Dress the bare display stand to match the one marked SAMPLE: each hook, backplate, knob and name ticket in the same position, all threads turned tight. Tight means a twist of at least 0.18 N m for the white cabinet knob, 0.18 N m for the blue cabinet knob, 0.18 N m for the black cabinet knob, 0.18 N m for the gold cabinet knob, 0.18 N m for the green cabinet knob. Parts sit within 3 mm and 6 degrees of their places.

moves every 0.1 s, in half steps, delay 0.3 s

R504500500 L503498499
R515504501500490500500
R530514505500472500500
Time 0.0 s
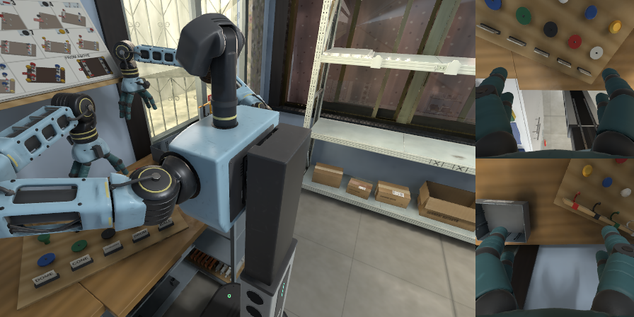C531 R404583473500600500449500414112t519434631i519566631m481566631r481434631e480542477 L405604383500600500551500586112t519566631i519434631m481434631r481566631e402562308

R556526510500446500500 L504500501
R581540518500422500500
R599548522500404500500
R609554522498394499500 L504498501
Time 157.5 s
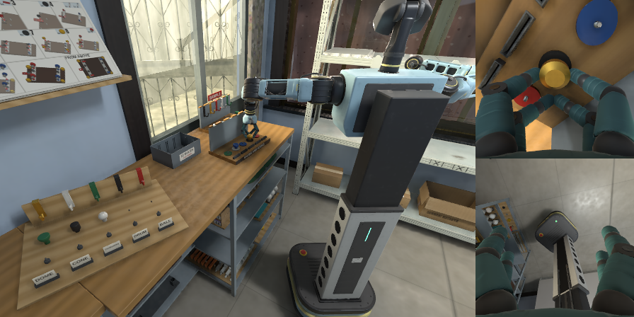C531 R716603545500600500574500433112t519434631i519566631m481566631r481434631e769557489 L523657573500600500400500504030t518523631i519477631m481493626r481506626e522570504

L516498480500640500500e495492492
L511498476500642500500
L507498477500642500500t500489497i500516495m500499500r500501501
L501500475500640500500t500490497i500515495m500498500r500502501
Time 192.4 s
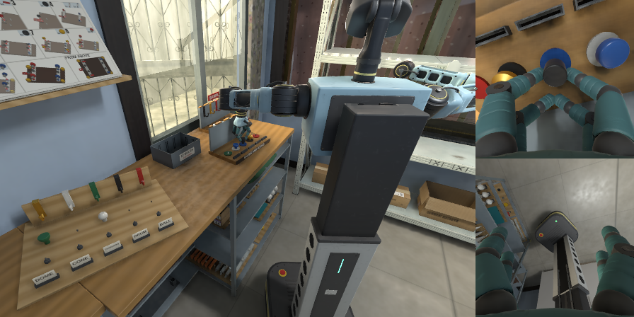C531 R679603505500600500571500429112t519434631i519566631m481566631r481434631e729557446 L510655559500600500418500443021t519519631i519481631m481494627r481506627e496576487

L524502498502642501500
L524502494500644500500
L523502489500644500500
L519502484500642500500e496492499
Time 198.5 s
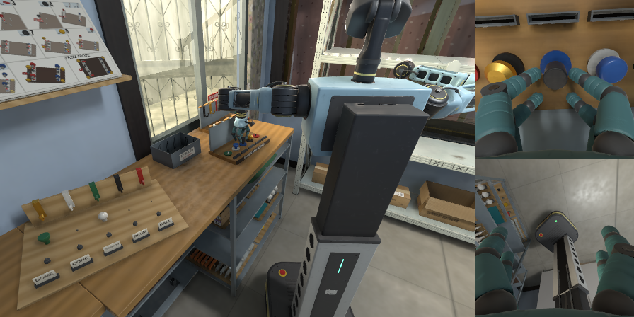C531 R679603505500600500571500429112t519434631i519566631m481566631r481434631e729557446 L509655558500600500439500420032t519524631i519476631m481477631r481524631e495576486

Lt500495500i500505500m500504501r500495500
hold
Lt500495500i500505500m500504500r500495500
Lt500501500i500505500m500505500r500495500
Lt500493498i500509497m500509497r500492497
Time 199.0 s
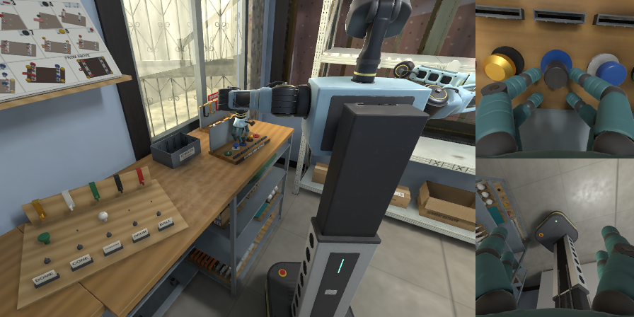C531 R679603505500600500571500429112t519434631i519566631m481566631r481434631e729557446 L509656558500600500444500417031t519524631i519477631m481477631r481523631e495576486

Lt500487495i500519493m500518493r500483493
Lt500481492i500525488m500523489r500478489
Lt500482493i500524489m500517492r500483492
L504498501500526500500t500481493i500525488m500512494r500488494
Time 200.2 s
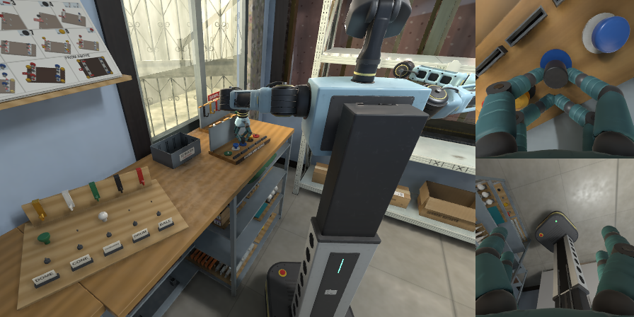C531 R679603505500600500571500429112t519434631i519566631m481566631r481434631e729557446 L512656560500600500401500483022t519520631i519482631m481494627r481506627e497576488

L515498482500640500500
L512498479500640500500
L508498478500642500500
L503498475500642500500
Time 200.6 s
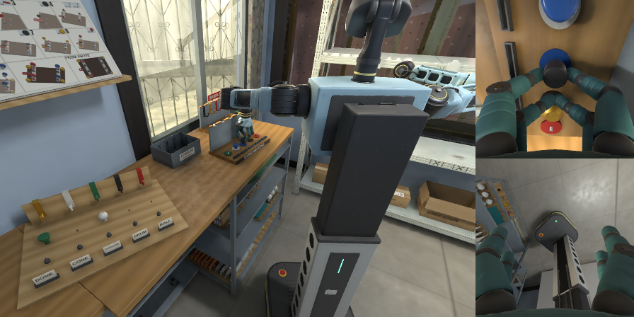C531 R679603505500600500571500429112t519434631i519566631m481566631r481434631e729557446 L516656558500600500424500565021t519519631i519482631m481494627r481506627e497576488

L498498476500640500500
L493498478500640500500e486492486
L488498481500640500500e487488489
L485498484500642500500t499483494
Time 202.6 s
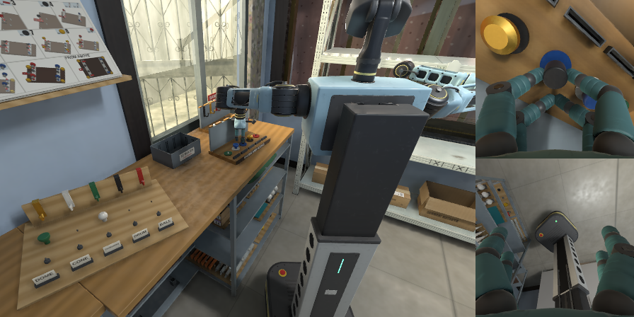C531 R679603505500600500571500429112t519434631i519566631m481566631r481434631e729557446 L508656555500600500496500400022t518519631i519482631m481494627r481506627e493574485

L503498497500494500500t499500500i500499500m500500499r500500499
L505498498500490500500t500502500i500498500m500498500r500502500
L507498494500478500500t500504500i500496500m500496500r500504500
L508500490500442500500t500505500i500495500m500489502r500510502
L509500486500400500500t500505500i500496500m500487503r500512503
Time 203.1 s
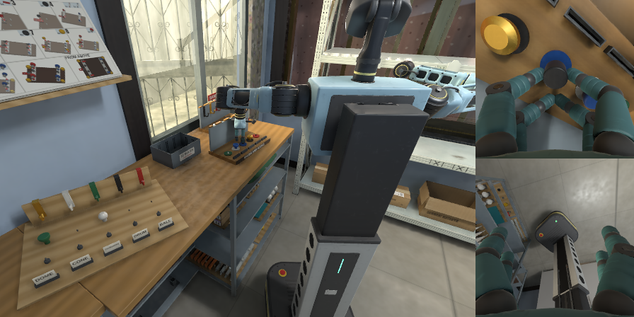C531 R679603505500600500571500429112t519434631i519566631m481566631r481434631e729557446 L508656555500600500498500400024t518521631i519480631m481493627r481507627e493574485

L509500482500372500500t500501500i500498500m500488503r500512503
L511498483500362500500t500498500m500492502r500509502
L512498485502360501500t500498500m500495501
L514498490502360501500r500503501
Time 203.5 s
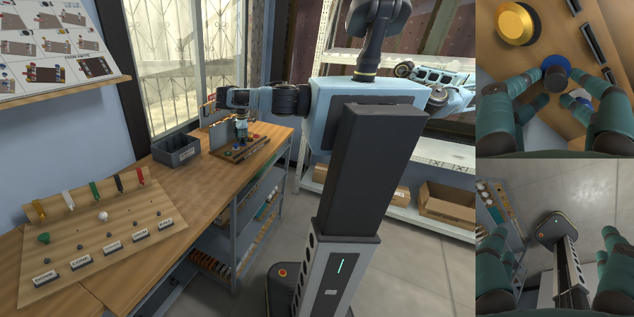C531 R679603505500600500571500429112t519434631i519566631m481566631r481434631e729557446 L509656554500600500538500408034t518526631i519476631m481483629r481516629e492574484

L515498493500362500500e501494503
L517500496501362498500
L515498499501362498500m500499500r500501500
L516498504500360500500
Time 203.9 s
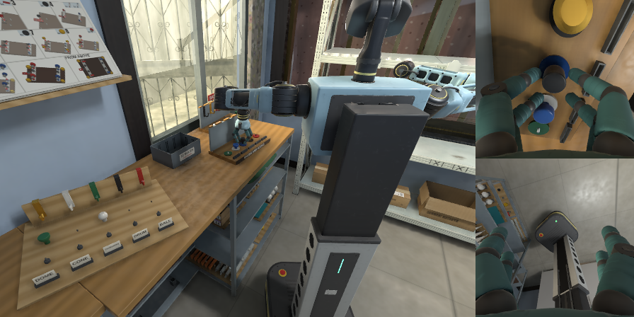C531 R679603505500600500571500429112t519434631i519566631m481566631r481434631e729557446 L512656552499600500595501470032t519524631i519476631m481477631r481523631e491574483

L515498506500360500500
L514498509500360500500
L509500510500362500500
L506500513500362500500
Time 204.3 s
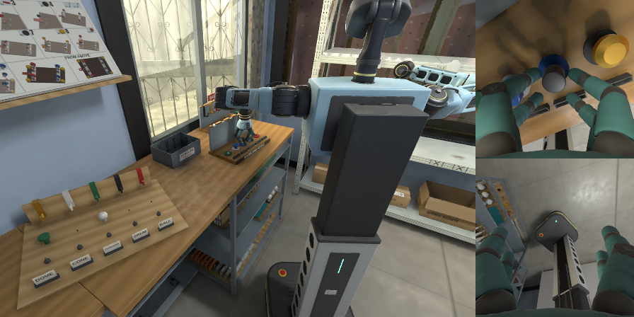C531 R679603505500600500571500429112t519434631i519566631m481566631r481434631e729558447 L514656552500600500585500553032t519524631i519476631m481476631r481524631e492574484

L503500514502362501500
L499498515502360501500e514500514
L495498513502360501500e513496516
L493498512500362500500e513500511
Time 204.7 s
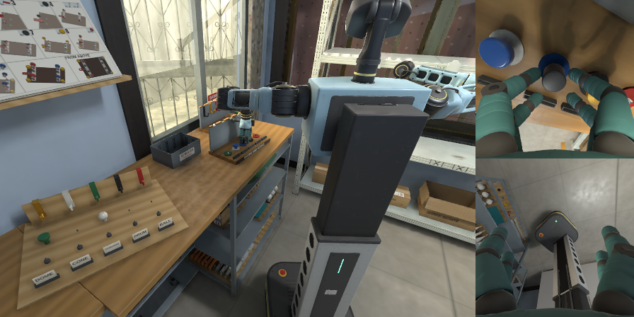C531 R679603505500600500571500429112t519434631i519566631m481566631r481434631e729558447 L516656555500600500514500599032t519524631i519476631m481476631r481524631e494575485

L489498511500362500500e511506506
L486498508500362500500e507506503
L483498504502360501500e504500506
L485500501502360501500
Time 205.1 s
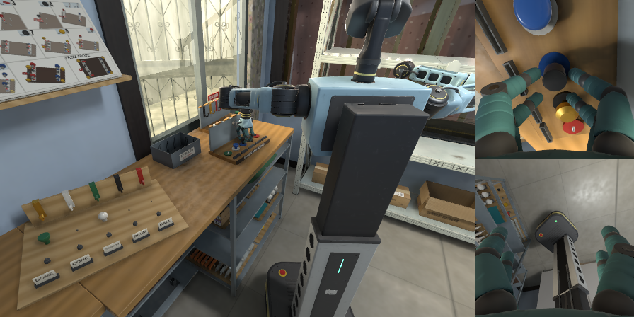C531 R679603505500600500571500429112t519434631i519566631m481566631r481434631e729557446 L515656557500600500433500574032t519524631i519476631m481476631r481524631e496575487

L484498498503360499500
L483498494501362498500
L481498493501362498500
L479500494500370500500
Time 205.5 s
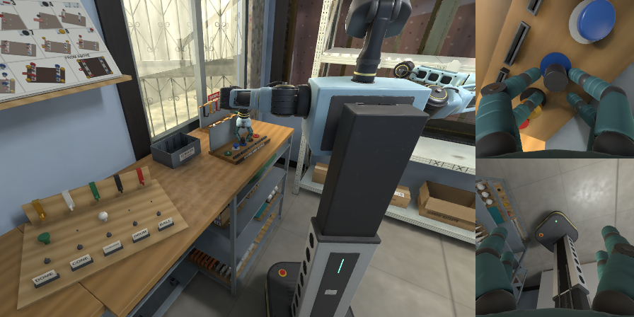C531 R679603505500600500571500429112t519434631i519566631m481566631r481434631e729557446 L513656558499600500400499496032t519524631i519476631m481476631r481524631e496575488

L484500496500410500500
L493500495500456500500
hold
L501498496500498500500
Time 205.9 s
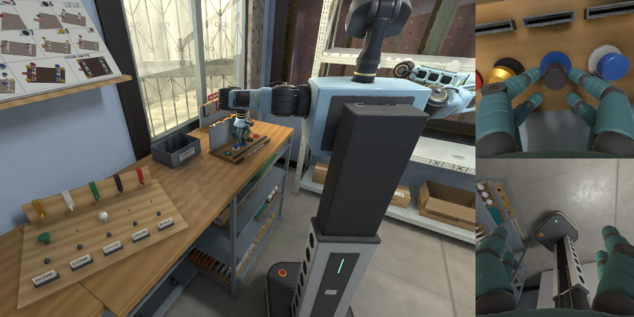C531 R679603505500600500571500429112t519434631i519566631m481566631r481434631e729557446 L509656558500600500435500424032t519524631i519476631m481476631r481524631e495575487

L501498498
hold
Lt500495500i500505500m500504500r500495500
hold
Lt500495500i500505500m500504500
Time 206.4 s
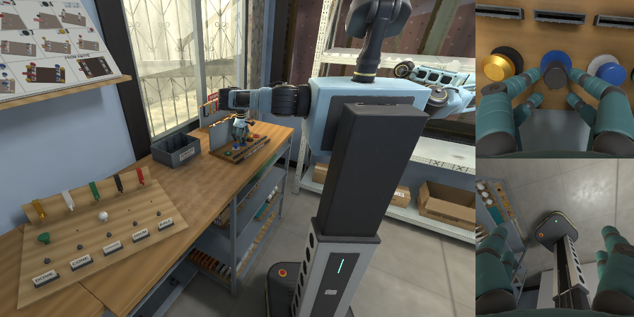C531 R679603505500600500571500429112t519434631i519566631m481566631r481434631e729557446 L509656558500600500445500417032t519524631i519476631m481476631r481524631e495576486

Lt500500499i500505500m500504500r500495500
Li500501499m500504500
Lt500494499i500507498m500505499r500495499
Lt500487496i500516494m500513495r500487495
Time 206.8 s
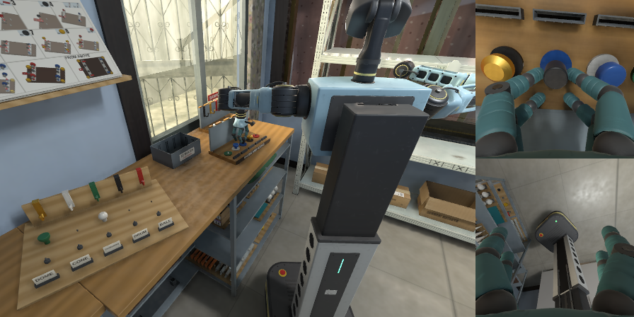C531 R679603505500600500571500429112t519434631i519566631m481566631r481434631e729557446 L509656558500600500444500417025t519521632i519480631m481480631r481520631e495576486

Lt500481494i500524490m500521491r500479490
L501498498500508500500t500481493i500525489m500519491r500480490
L505498504500548500500t500481493i500526488r500487493
L512498509500596500500
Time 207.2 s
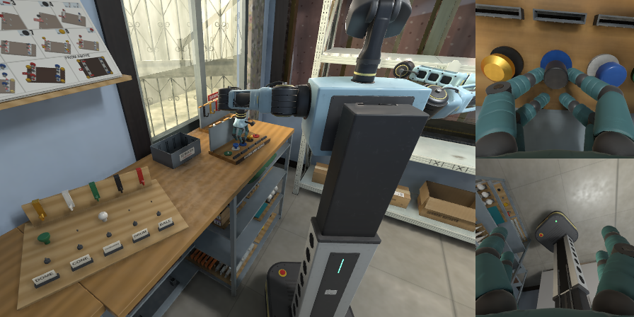C531 R679603505500600500571500429112t519434631i519566631m481566631r481434631e729557447 L509656558500600500444500417022t519520631i519482631m481489628r481511629e495576486

L517498511500628500500
L521498508500638500500
L525498503500640500500
L524498498500640500500
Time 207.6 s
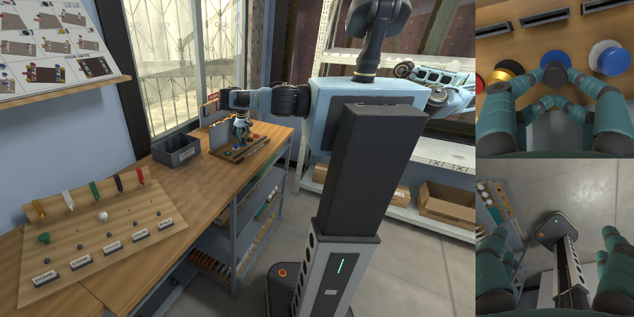C531 R679603505500600500571500429112t519434631i519566631m481566631r481434631e729557446 L510656559500600500418500443021t519519631i519482631m481494626r481505626e496576487

L524498494500640500500e503494503
L521498489500640500500e499490502
L519498484500642500500
L515498482500642500500
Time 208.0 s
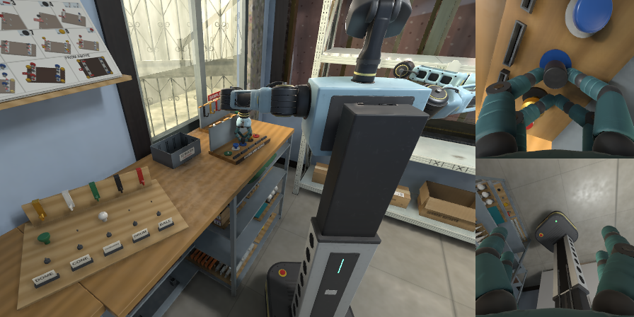C531 R679603505500600500571500429112t519434631i519566631m481566631r481434631e729557447 L514656559500600500403500526021t519519631i519482631m481494626r481505626e497576489

L510498478500642500500
L507498477500640500500
L500498477500640500500
L496498477500640500500
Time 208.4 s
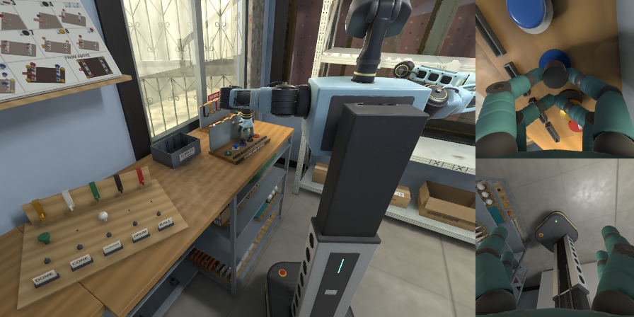C531 R679603505500600500571500429112t519434631i519566631m481566631r481434631e729557447 L517656557499600500459500591021t519519631i519481631m481494626r481505626e496575488

L491498478500642500500
L488498481500642500500
L484498485500642500500
L481498489500640500500e492492493
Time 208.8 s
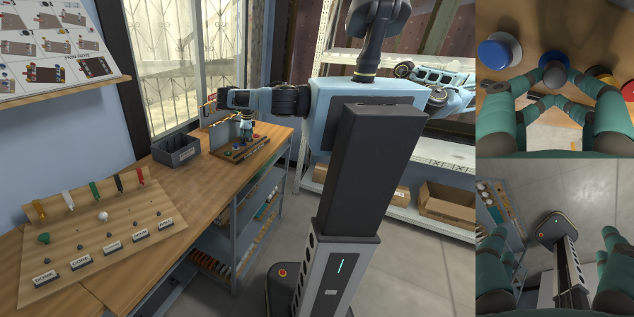C531 R679603505500600500571500429112t519434631i519566631m481566631r481434631e729557447 L517656553500600500544500590021t519518631i519481631m481494626r481505626e493575485

L479498492500640500500
L479498499500640500500
L480498503500642500500
L480498507500642500500
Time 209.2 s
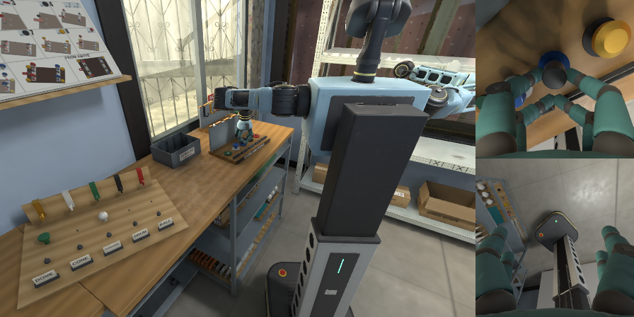C531 R679603505500600500571500429112t519434631i519566631m481566631r481434631e729557447 L514656550500600500597500523021t519518631i519481631m481494626r481505626e491574482

L482498513500642500500
L485498516499642502500
L490498520499642502500i500528487
L495498519500632500500
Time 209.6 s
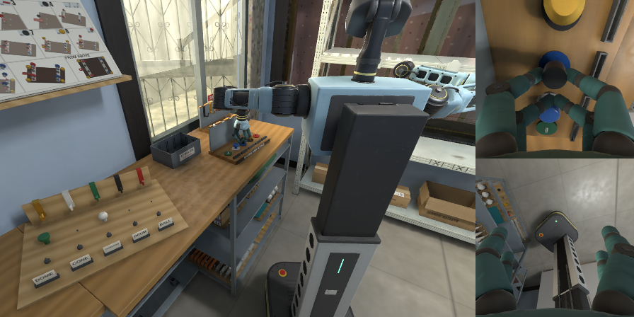C531 R679603505500600500571500429112t519434631i519566631m481566631r481434631e729557447 L510656551500600500580500440021t518518631i519481631m481494626r481505626e490573482

L499498515500592500500
hold
hold
hold
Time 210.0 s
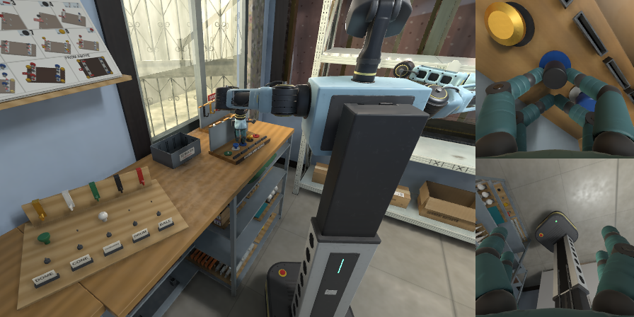C531 R679603505500600500571500429112t519434631i519566631m481566631r481434631e729557447 L508656554500600500508500400021t518519631i519481631m481494626r481505626e492574484

L501498498500500500500
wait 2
L501498498500496500500t500487495i500521491m500508496r500492496
L501498498500494500500t500496499i500507498m500503499r500497499
L503498497500490500500t500501500i500499500m500499500r500501500
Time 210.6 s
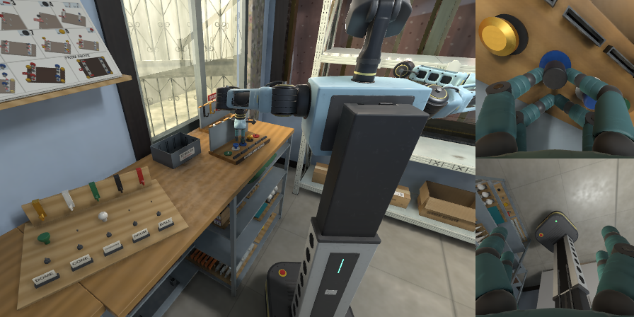C531 R679603505500600500571500429112t519434631i519566631m481566631r481434631e729557447 L508656555500600500495500400021t518519631i519481631m481494626r481505626e493575485

L506498496500478500500t500503500i500497500m500497500r500503500e501494503
L510500491500440500500t500504500i500495500m500495500r500505500
L511498487500400500500t500505500i500495500m500489503r500511503
L511500483500372500500i500497500m500488504r500513504
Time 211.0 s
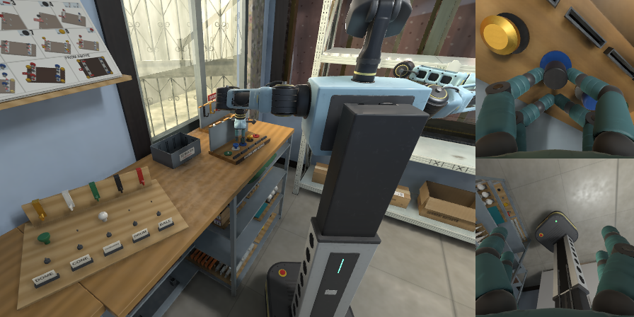C531 R679603505500600500571500429112t519434631i519566631m481566631r481434631e729557446 L508656555500600500499500400025t518521631i519480631m481493627r481507627e493574485

L511498483502364501500t501500500i500499500m500489503r500512503
L510500485502362501500t500499500m500493502r500508502
L513500488500362500500m500495501
L515500493501360498500t500499500r500503501e503498503
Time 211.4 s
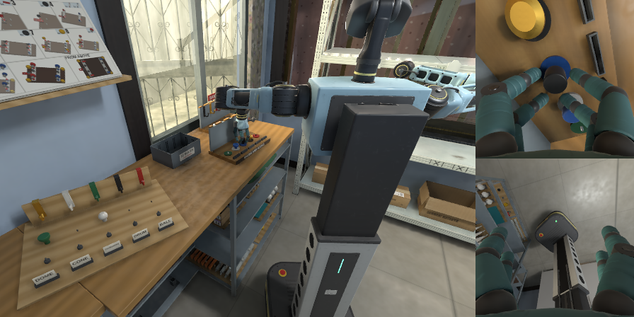C531 R679603505500600500571500429112t519434631i519566631m481566631r481434631e729557446 L510656553500600500557500418034t518526631i519476631m481483630r481517629e492574484

L516498497501360498500e504496506
L517498500502360501500
L516498502500360500500
L515498506500362500500
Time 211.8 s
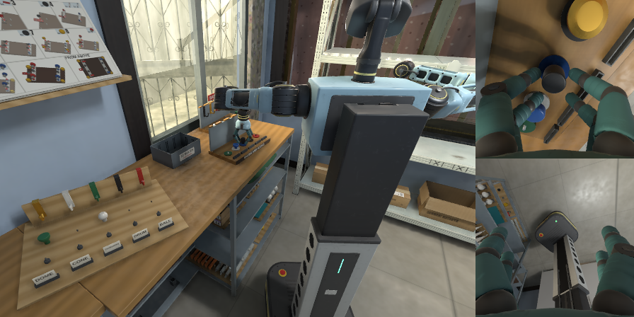C531 R679603505500600500571500429112t519434631i519566631m481566631r481434631e729557446 L512656552500600500600500491033t519524631i519476631m481477631r481523631e491574483

L512498509500362500500
L508500512500362500500
L506498513502360501500
L503498514502360501500
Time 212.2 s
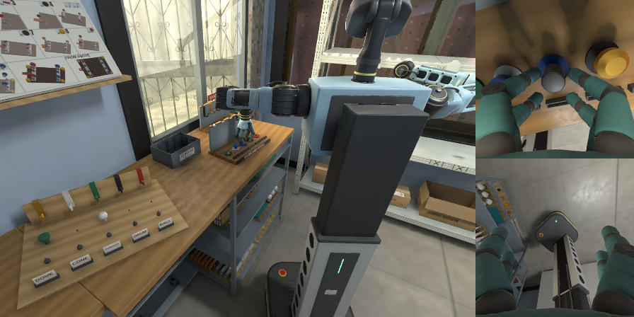C531 R679603505500600500571500429112t519434631i519566631m481566631r481434631e729557446 L515656553500600500571500570032t519524631i519476631m481476631r481524631e492574484

L500498513502360501500e513498516
L497500514501362498500
L493498512500362500500
L489498511500362500500
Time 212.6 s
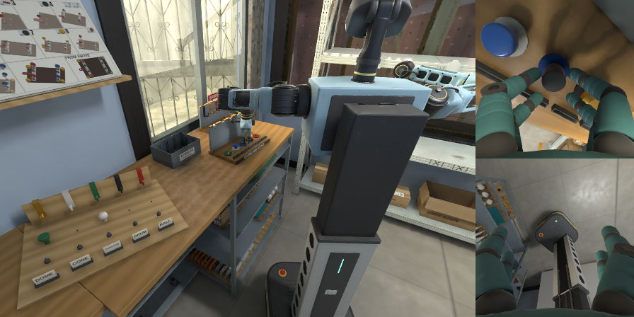C531 R679603505500600500571500429112t519434631i519566631m481566631r481434631e729557446 L516656555499600500492500600032t519524631i519476631m481476631r481524631e494575486

L486498508500360500500
L483500504502360501500
L485500501502362501500
L484498498502362501500
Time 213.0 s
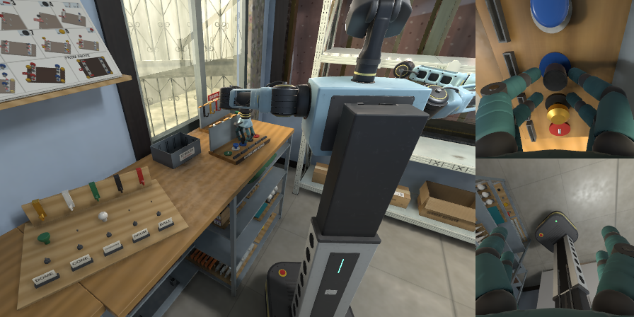C531 R679603505500600500571500429112t519434631i519566631m481566631r481434631e729557446 L515656558500600500419500558032t519524631i519476631m481476631r481524631e496575488

L483498494501362498500
L481498493501360498500
L479500492500368500500
L485498494500410500500
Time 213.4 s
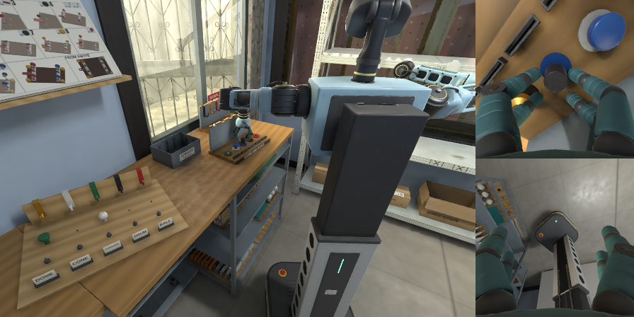C531 R679603505500600500571500429112t519434631i519566631m481566631r481434631e729557446 L512656558499600500403499475032t519524631i519476631m481476631r481524631e496576488

L493498497500456500500
hold
hold
hold
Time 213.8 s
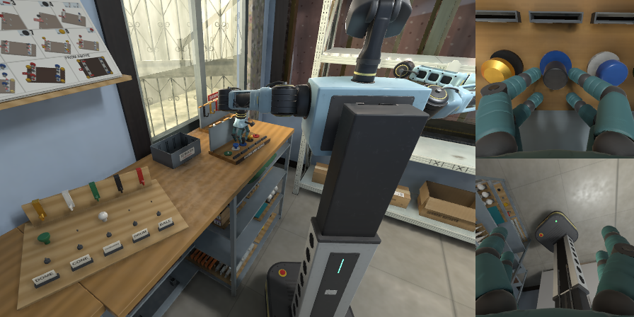C531 R679603505500600500571500429112t519434631i519566631m481566631r481434631e729557446 L509656558500600500442500418032t519524631i519476631m481476631r481524631e495576486

Lt500495500i500505500m500505500r500495500
hold
Lt500495500i500505500r500495500
Lt500501500i500505500m500505500r500495500
Lt500495498i500507498m500506498r500493498
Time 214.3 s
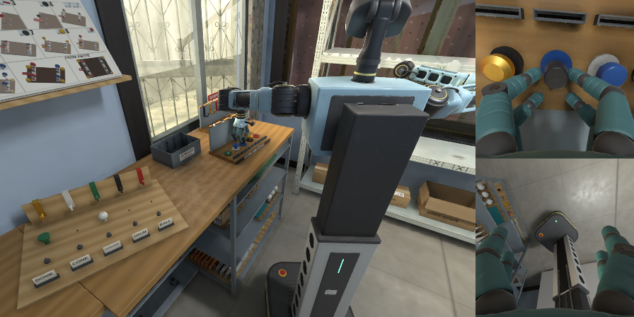C531 R679603505500600500571500429112t519434631i519566631m481566631r481434631e729557446 L509656558500600500444500417028t519522631i519478631m481478631r481522631e495576486

Lt500488496i500517494m500515494r500485494
Lt500481492i500524488m500522489r500478489
Lt500482493i500524489
L503498499500508500500t500481493i500525488m500513494r500487494e504494506
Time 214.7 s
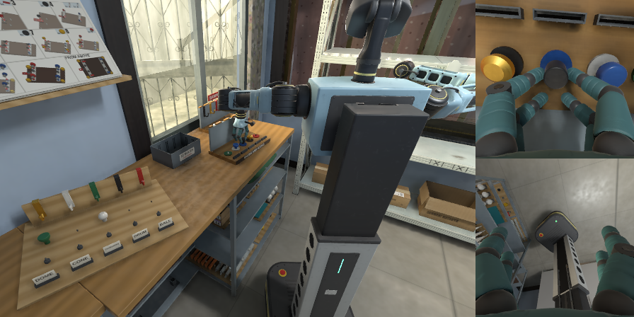C531 R679603505500600500571500429112t519434631i519566631m481566631r481434631e729557446 L509656558500600500444500417024t519521631i519481631m481485630r481515630e495576486

L507498505500548500500m500511495r500489495e509494510
L512498509500594500500
L518498509500626500500
L521498508500638500500
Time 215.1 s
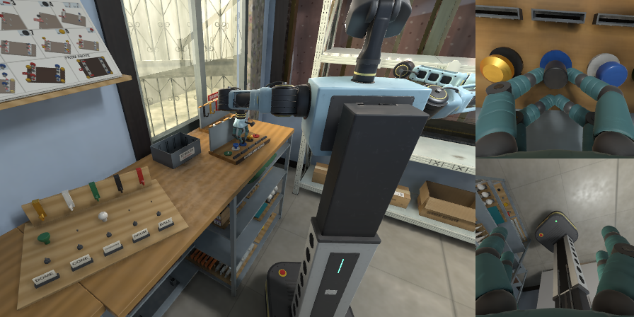C531 R679603505500600500571500429112t519434631i519566631m481566631r481434631e729557446 L509656558500600500441500419021t519519630i519482631m481494626r481506626e495576486

L525498503500640500500
L524498498500642500500
L524498494500642500500
L521498489500642500500
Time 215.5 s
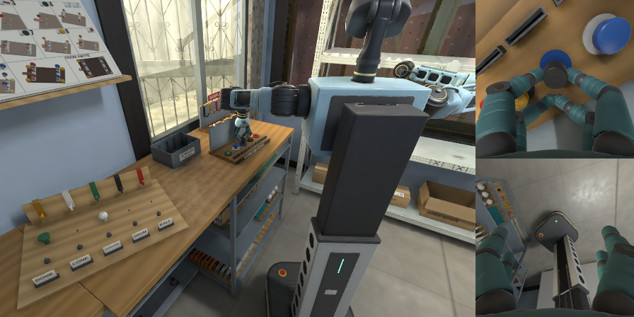C531 R679603505500600500571500429112t519434631i519566631m481566631r481434631e729557446 L512656560500600500402500482021t519519631i519482631m481494626r481506627e497576488

L519498484500640500500
L514498480500640500500
L510498478500640500500e490492492
L507498477500640500500e488490491
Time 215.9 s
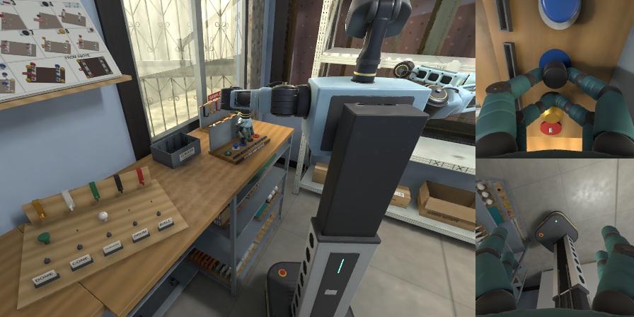C531 R679603505500600500571500429112t519434631i519566631m481566631r481434631e729557447 L516656558500600500424500565021t519519630i519482631m481494626r481506627e497576489

L500498477500640500500e487490489
L496498477500642500500
L491498478500642500500
L488498481500642500500
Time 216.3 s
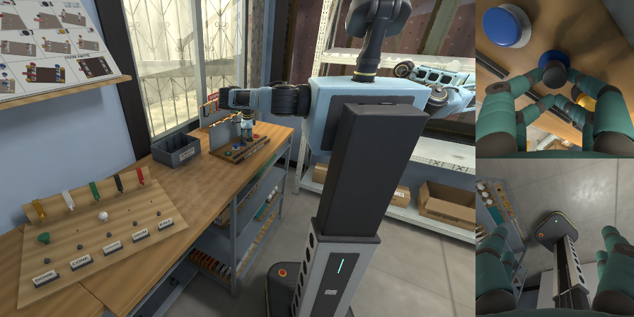C531 R679603505500600500571500429112t519434631i519566631m481566631r481434631e729557446 L517656555500600500501500600021t519518630i519481631m481494626r481506627e495575487

L483498483500640500500
L481498489500640500500
L479498494500640500500
L477498498499642502500
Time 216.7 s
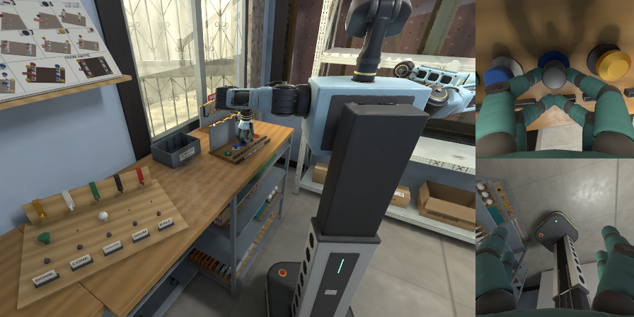C531 R679603505500600500571500429112t519434631i519566631m481566631r481434631e729557446 L516656551500600500578500562021t519518630i519481631m481494626r481506627e492574484

L477498504499642502500
L480498507500640500500e505496510
L482498513500640500500t500484494i500528487
L485498516500640500500
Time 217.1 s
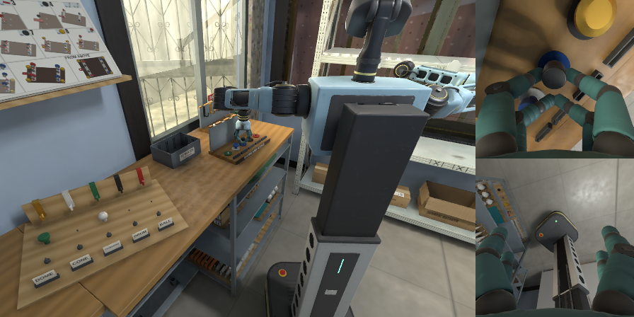C531 R679603505500600500571500429112t519434631i519566631m481566631r481434631e729557446 L512656550500600500598500479021t519518630i519481631m481494626r481506627e490574482

L490498520500642500500
L494500521500634500500
L499498515500592500500
L502498507500546500500
